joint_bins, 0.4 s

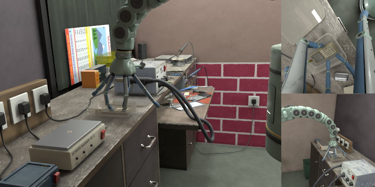R joints -10 25 8 10 -4 19 -93, 662 -5 25, 12 0 -99, 1 100 0, 58, tips 0 -35 191, 134 -44 169, 21 29 191, -21 29 191, -137 -45 167. Torso joints 143. Camera 239 988 361, 31 -92 -25, -95 -31 -5

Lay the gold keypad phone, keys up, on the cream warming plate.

124 130 131 127 128 128 126 65 128 131 128 128 128 128 126 124 128 131 123 128 129 129 129 129
